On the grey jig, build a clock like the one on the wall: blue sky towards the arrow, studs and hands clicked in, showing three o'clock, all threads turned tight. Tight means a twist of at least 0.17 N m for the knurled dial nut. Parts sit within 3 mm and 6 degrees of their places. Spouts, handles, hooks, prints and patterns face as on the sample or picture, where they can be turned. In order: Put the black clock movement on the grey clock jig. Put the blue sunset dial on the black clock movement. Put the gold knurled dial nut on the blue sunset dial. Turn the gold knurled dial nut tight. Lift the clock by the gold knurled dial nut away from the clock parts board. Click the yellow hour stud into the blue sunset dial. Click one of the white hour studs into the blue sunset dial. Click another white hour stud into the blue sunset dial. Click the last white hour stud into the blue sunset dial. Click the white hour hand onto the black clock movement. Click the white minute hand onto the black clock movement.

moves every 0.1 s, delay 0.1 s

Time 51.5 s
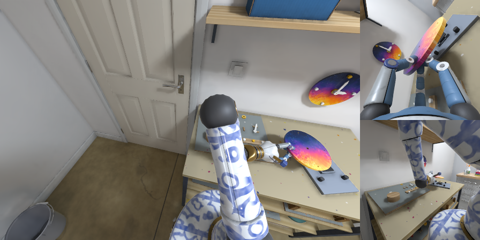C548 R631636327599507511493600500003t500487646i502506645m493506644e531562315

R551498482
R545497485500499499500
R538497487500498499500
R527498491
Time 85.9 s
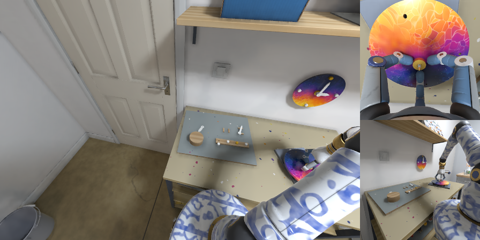C548 R655658318499600501411499545033t500475633i522512633m479512632e596555280

R500500499500450500500t500502500i499500500m500499500
R500500500500458500500t500506500i495498500m504497500
R500500500500469500500
R500500500500489500500t500499500i496497500m504498500
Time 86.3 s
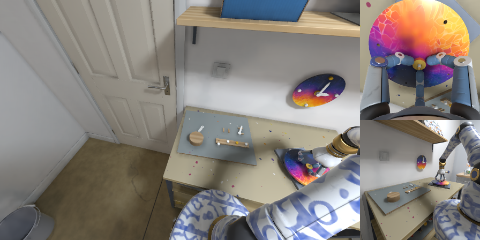C548 R655658317499600500401499483026t500479633i518511633m481510632e599556276

R499500500500511500500i496497500m500501500
R499500500500530500500i496497500
R500500500500544500500i498499500m499500500
R500500500500549500500t500503498i496499497m504497498
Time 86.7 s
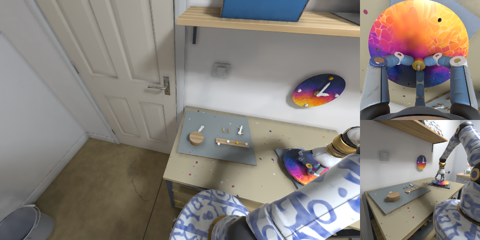C548 R655658317499600500403499522026t500477633i516508633m481512633e597556278

R500500501499550500500t500506497i493497495m509494496
R501500500499551500500t500509496i490495493m512492493
R501500499500551500500
R501500499500551500500m510492493
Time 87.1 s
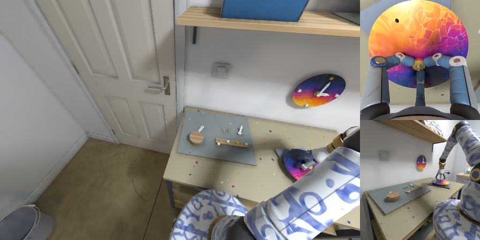C548 R655658318499600501446499584022t500480632i515507632m483512632e594555283

R500500499499550500500
R500500499499550500500t500506496
R500500498500550500500
R500499498500551500500
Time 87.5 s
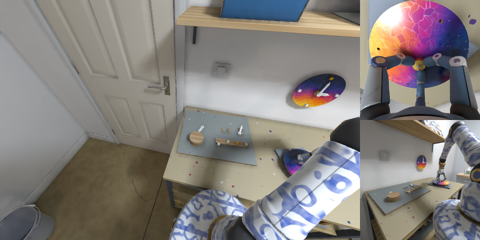C548 R655658318500600501520499598022t500480632i515508632m483512632e591556288

R500499499500551501500
R500500499500550500500
R500500498499550500500
R500500498499551500500
